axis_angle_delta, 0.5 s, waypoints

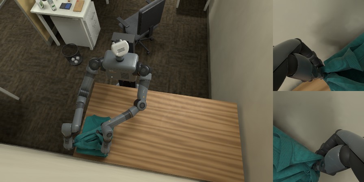R 754 -286 127, -1 0 -100, 100 -1 -1, 0, tips 16 39 125, 24 56 126, 6 53 125, -13 48 121. L 743 -6 133, 5 0 -100, -100 2 -5, 0, tips 16 -41 125, 24 -55 125, 6 -52 127, -13 -48 121. Base. Camera 811 265 1557, -41 -7 -91, -16 99 0

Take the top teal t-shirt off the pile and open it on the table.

right position: -0.1 0.0 0.0; rotation: 0.00 -1.00 0.09 0.5; gripper: 4.4; thumb: 0.1 -2.3 -0.2; index: 0.2 2.1 -0.2; middle: 0.0 2.3 -0.1; ring: -0.3 2.6 0.0
left position: 0.0 0.0 0.1; rotation: 0.13 -0.99 -0.09 0.2; thumb: 0.5 -3.9 -2.0; index: -0.2 2.2 -1.1; middle: 0.0 1.5 -0.8; ring: 0.0 0.0 0.0
base: 0.1 0.0 0.0
